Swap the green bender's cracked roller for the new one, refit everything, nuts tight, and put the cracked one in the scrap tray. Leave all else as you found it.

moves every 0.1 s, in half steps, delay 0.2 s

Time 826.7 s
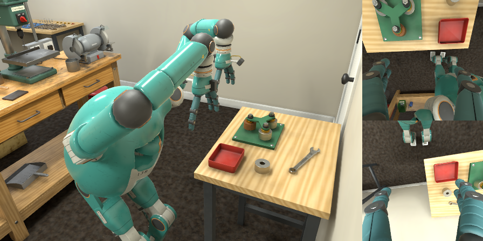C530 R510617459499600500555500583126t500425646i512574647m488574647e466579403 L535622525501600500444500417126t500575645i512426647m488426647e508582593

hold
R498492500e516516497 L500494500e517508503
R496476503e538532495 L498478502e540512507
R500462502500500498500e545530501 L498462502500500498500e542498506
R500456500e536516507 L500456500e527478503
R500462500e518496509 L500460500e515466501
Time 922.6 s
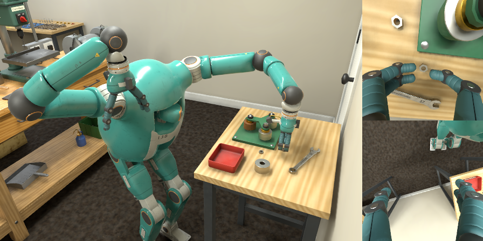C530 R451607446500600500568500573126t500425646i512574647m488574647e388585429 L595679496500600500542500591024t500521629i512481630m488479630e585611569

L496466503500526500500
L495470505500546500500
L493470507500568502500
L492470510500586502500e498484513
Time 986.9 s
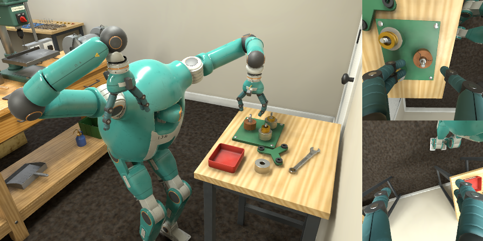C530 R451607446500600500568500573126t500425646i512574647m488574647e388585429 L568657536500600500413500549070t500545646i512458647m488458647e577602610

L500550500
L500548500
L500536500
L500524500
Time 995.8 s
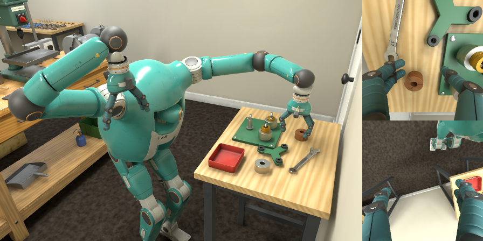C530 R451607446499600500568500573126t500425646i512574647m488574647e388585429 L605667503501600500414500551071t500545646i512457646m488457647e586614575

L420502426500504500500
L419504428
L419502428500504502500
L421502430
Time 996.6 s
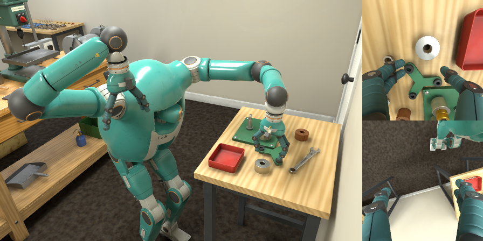C530 R451607446499600500568500573126t500425646i512574647m488574647e388585429 L571668472500600501417500555071t500545646i512457646m488457647e579615546

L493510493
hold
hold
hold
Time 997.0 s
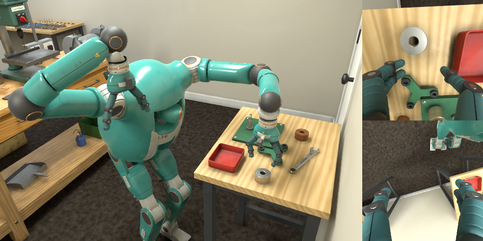C530 R451607446499600500568500573126t500425646i512574647m488574647e388585429 L565670467500600500417500556071t500545646i512457646m488457647e577617540

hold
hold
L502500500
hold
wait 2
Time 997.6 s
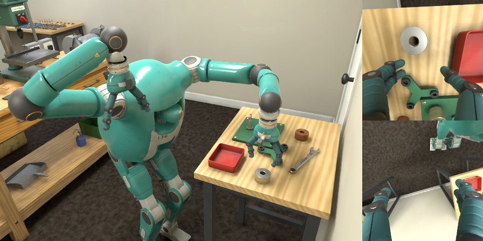C530 R451607446500600500568500573126t500425646i512574647m488574647e388585429 L565670467500600500417500556071t500545646i512457646m488457647e577617541

L499492496
L498486490
L495488474
L494496460
L493502452
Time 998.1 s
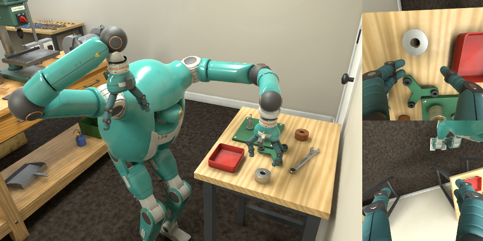C530 R451607446500600500568500573126t500425646i512574647m488574647e388585429 L565668465500600500417500556071t500545646i512457646m488457647e576616540

L491504455
L494508467
L497510482
L498508492
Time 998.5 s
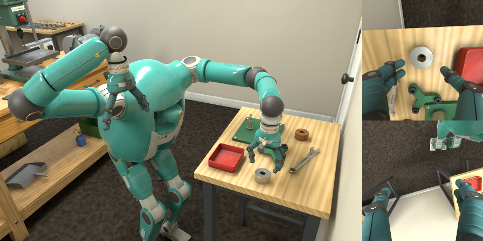C530 R451607446499600500568500573126t500425646i512574647m488574647e388585429 L564668455500600500417499556071t500545646i512457646m488457647e571616531

L502504498
hold
hold
L493508497
L491516494
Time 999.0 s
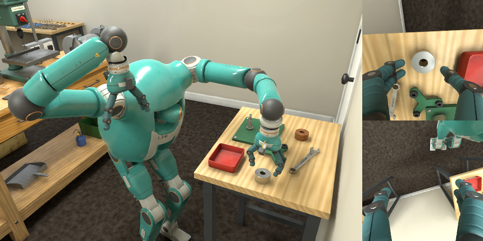C530 R451607446500600500568500573126t500425646i512574647m488574647e388585429 L564670454500600500417500556071t500545646i512457646m488457647e569617528

L493526495
L498530498
L500526500
L500514500
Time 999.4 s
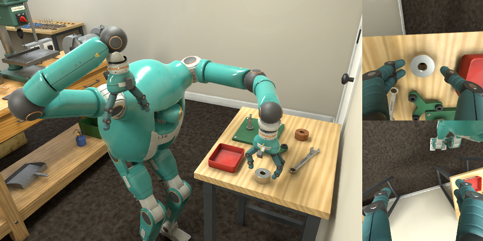C530 R451607446500600500568500573126t500425646i512574647m488574647e388585429 L562673453500600500417500556071t500545646i512457646m488457647e569618528

L500506500
hold
hold
hold
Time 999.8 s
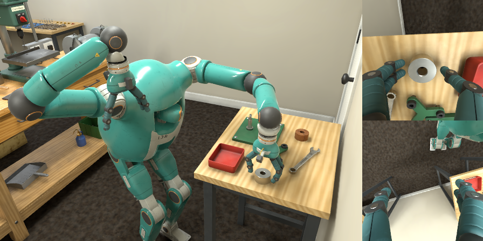C530 R451607446500600500568500573126t500425646i512574647m488574647e388585429 L562677453500600500417500556071t500545646i512457646m488457647e569620528

Lt500492500i500509500m500508500
Lt500488500i500512500m500512500
Lt500488500i500512500m500512500
Lt500496500i500501500m500502500
Lt500493498i500505499m500505499
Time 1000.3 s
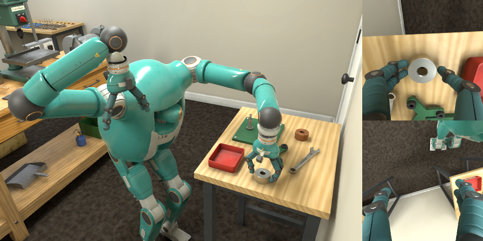C530 R451607446500600500568500573126t500425646i512574647m488574647e388585429 L562677453500600500417500556055t500537646i512465647m488464647e569620528

Lt500483495i500513497m500512497
Lt500473492i500521495m500520495
Lt500474492i500521495m500520495
Lt500473491i500522495m500521495
Lt500473491
hold
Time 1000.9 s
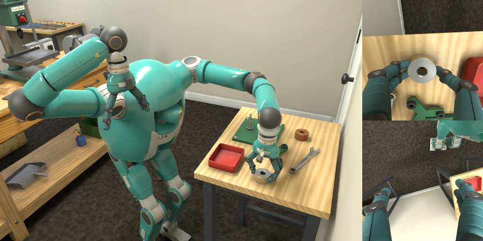C530 R451607446500600500568500573126t500425646i512574647m488574647e388585429 L562677453500600500417500556047t500532645i512468646m488469646e569620528

hold
L500484500
L501470504500498500500
L499466518500490500500
L501468538500482500500
L504470562500470500500
L508468582500460498500
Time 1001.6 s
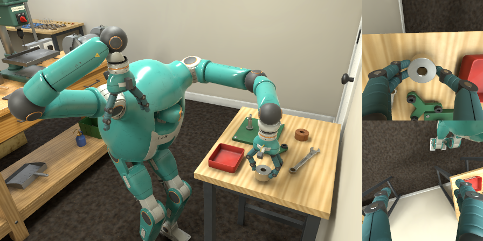C530 R451607446500600500568500573126t500425646i512574647m488574647e388585429 L562673455500600500415500553047t500532645i512468647m488469646e570618529

L508468592502456500500
L506468597502454500500e537478588
L506468597500452500500e532476592
L506466597500452500500e523474589
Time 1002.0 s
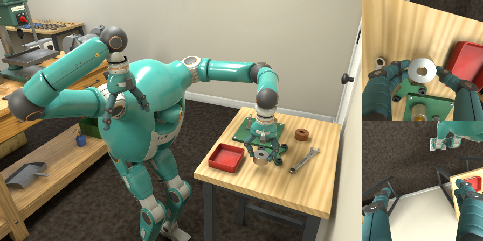C530 R451607446500600500568500573126t500425646i512574647m488574647e388585429 L564667471500600500404500529047t500532645i512468647m488469646e579615544

L507466598502454502500e518476592
L507466598502454500500e512474593
L506470597502452500500e506476595
L506466595500452500500
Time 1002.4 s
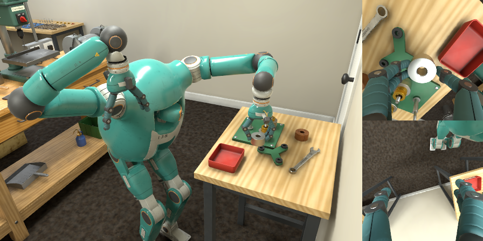C530 R451607446500600500568500573126t500425646i512574647m488574647e388584429 L565660492500600499400500494047t500532645i512468647m488469646e584610565

L506470597500452502500
L507474598500452502500
L508478594502454500500
L507482588502458500500
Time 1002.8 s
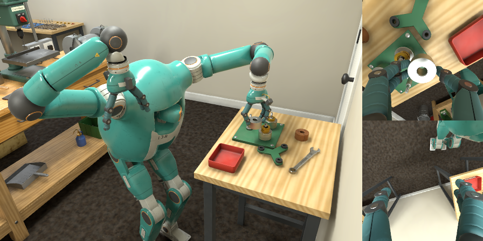C530 R451607446500600500568500573126t500425646i512574647m488574647e388585429 L567654514500600499409500459047t500532645i512468647m488469646e584605586

L505488570502466500500
L503492548500476500500
L501500524500488500500
L502506508500496500500
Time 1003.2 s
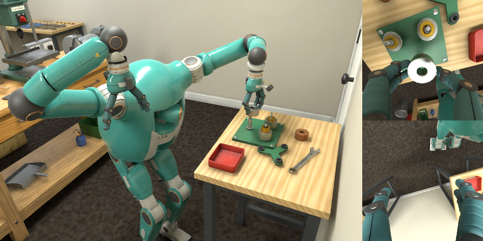C530 R451607446500600500568500573126t500425646i512574647m488574647e388585429 L568651533500600500426500432047t500532645i512468647m488469646e578601606

hold
L500500500
L498498500502500500500
hold
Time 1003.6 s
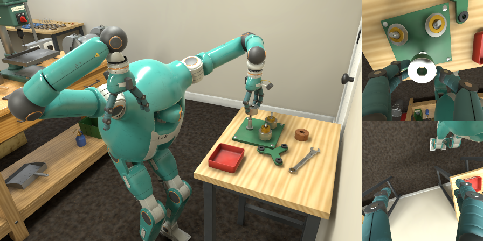C530 R451607446499600500568500573126t500425646i512574647m488574647e388585429 L569652536500600499430500428047t500532645i512468647m488469646e577600610

hold
L500510498
L497524496
L496532499
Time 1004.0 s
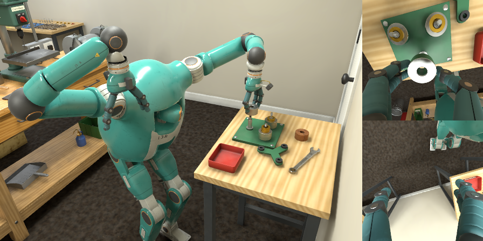C530 R451607446499600500568500573126t500425646i512574647m488574647e388585429 L568652536500600500430500428047t500532645i512468647m488469646e577600610

L498532500
L500524500
L500512500
L500506500
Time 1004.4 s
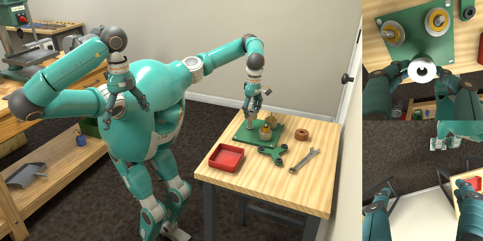C530 R451607446499600500568500573126t500425646i512574647m488574647e388585429 L568659536500600500430500428047t500532645i512468647m488469646e577602610

L500504500
L500502500
hold
hold
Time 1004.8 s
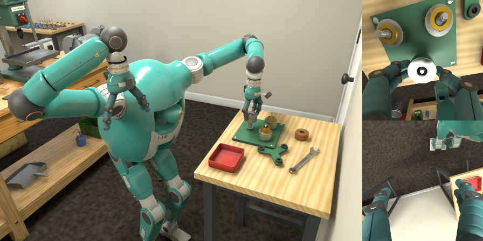C530 R451607446500600500568500573126t500425646i512574647m488574647e388585429 L568662535500600500430500428047t500532645i512468647m488469646e578603610

Li500522493
L502498500
L502510500
L502524500
L500532500
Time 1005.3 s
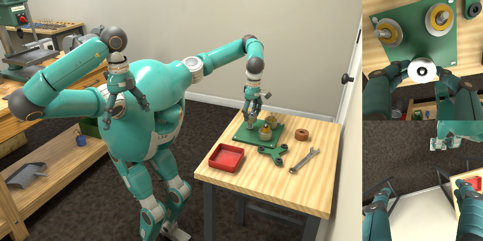C530 R451607446500600500568500573126t500425646i512574647m488574647e388585429 L568662536500600500430500428047t500532645i512468647m488469646e578603610

L502534500
L502528500
L502518498e502500498
L502508498e500494500
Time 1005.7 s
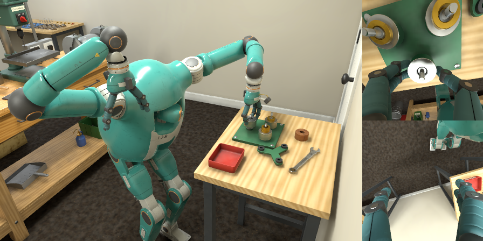C530 R451607446500600500568500573126t500425646i512574647m488574647e388585429 L568669536500600500430500428047t500533645i512469646m488469646e578605610

hold
hold
hold
L502500500t500482495i500518496m500518496
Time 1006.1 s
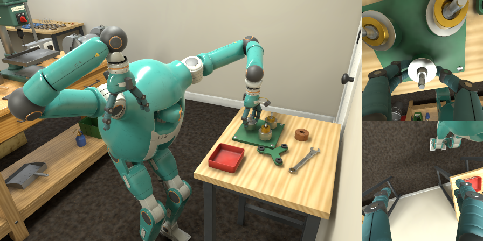C530 R451607446499600500568500573126t500425646i512574647m488574647e388585429 L568671536500600500430500428047t500532645i512469646m488469646e578605609

Lt500493502i500505502m500504502
L502500498t500516506i500481505m500486504
Lt500536502i500468502m500468502
Lt500540498i500464498m500468500
Lm500473497
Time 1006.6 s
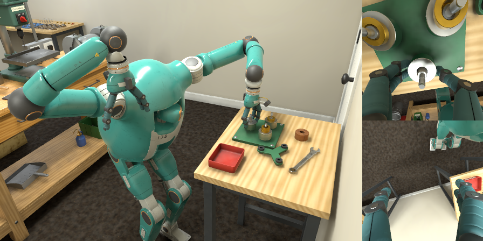C530 R451607446500600500568500573126t500425646i512574647m488574647e388584429 L568671535500600500430500428052t500535648i512465649m488466649e578605610

Li500485497m500485497
Lt500504498i500492498m500490497
hold
L500490500t500492499i500509499m500507499
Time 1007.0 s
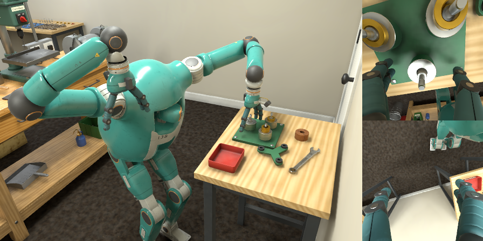C530 R451607446500600500568500573126t500425646i512574647m488574647e388585429 L568671535500600500430500428126t500574646i512430648m488432648e578605609

L500472500t500488500i500511500m500511500
L504450491t500488500i500511500m500511500
L512430477t500491500i500511500m500511500
L521430461t500493500i500511500m500511500
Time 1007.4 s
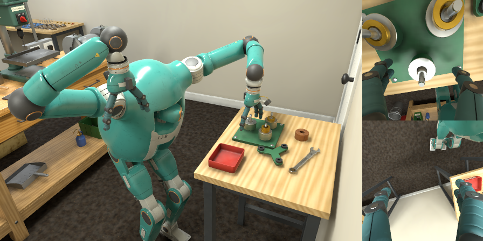C530 R451607446499600500568500573126t500425646i512574647m488574647e388585429 L568669535500600500430500428116t500567646i512435647m488435647e578604609

L529448448t500494500i500511500m500511500
L535474436t500494500i500511500m500511500
L539494429t500494499i500511497m500511496
L533512441t500493500i500511493m500511492
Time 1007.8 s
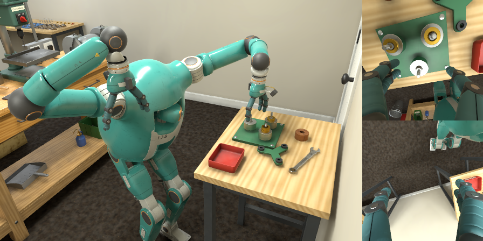C530 R451607446500600500568500573126t500425646i512574647m488574647e388584429 L572655528500600500430500428093t500557646i512447647m488448647e581603602

L523526461t500492500i500512487m500513486e509510464
L512524479t500491497i500511486m500511487
L505512493t500491493i500504493m500504493
Lt500491490i500503495m500502496
